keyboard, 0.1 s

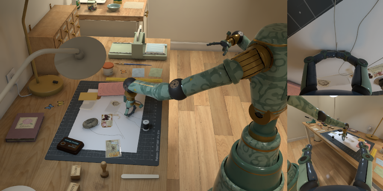R 349 695 1441, -74 7 -66, -66 -17 73, 83, tips 0 -50 96, 0 49 97. L -62 939 1235, -2 100 2, -60 0 -80, 0, tips 0 5 83, 0 -3 83. Camera 940, 0 56 83, 100 0 0

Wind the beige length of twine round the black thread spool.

L> r4
